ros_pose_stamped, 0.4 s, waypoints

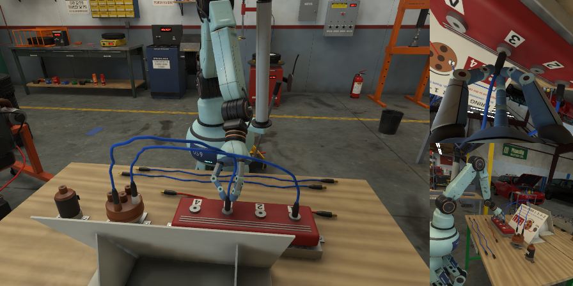R 408 339 125, 65 31 -69, -42 91 0, 6, tips 0 -21 146, 6 3 147, -5 2 147. Base. Camera 900 594 555, -76 -48 -44, -53 85 -1
pose: {position: {x: 0.4080, y: 0.3390, z: 0.1253}, orientation: {x: -0.200, y: 0.898, z: 0.086, w: 0.382}}
gripper: {position: 0.0056}
thumb: {thumb_x: 0.0000, thumb_y: -0.0209, thumb_z: 0.1460}
index: {index_x: 0.0062, index_y: 0.0025, index_z: 0.1474}
middle: {middle_x: -0.0046, middle_y: 0.0016, middle_z: 0.1474}
base: {forward: 0.0000, left: 0.0000, turn_left: 0.000}

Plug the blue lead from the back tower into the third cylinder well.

pose: {position: {x: 0.4094, y: 0.3378, z: 0.1221}, orientation: {x: -0.200, y: 0.898, z: 0.086, w: 0.383}}
gripper: {position: 0.0524}
thumb: {thumb_x: 0.0000, thumb_y: 0.0156, thumb_z: 0.1196}
index: {index_x: -0.0370, index_y: -0.0214, index_z: 0.0932}
middle: {middle_x: 0.0387, middle_y: -0.0226, middle_z: 0.0921}
base: {forward: -0.0001, left: 0.0001, turn_left: 0.000}
